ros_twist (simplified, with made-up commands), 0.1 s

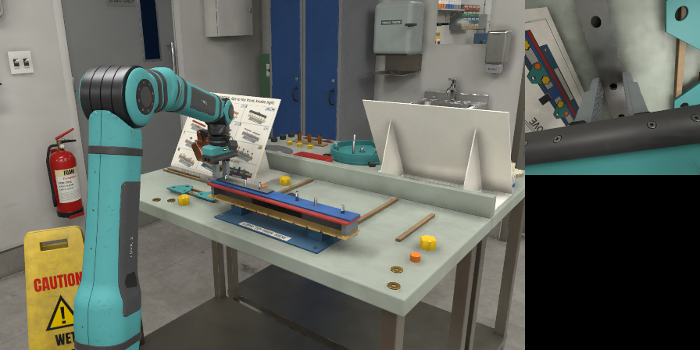R 738 147 20, 0 0 -100, -97 26 0, 27. Base. Camera -461 -635 477, 85 44 -30, 46 -89 -3

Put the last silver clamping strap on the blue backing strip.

twist: {linear: {x: -0.021, y: -0.036, z: 0.174}, angular: {x: 0.00, y: 0.00, z: 0.00}}
gripper: {position: 0.000}
cmd_vel: {linear: {x: 0.000, y: 0.000}, angular: {z: 0.00}}
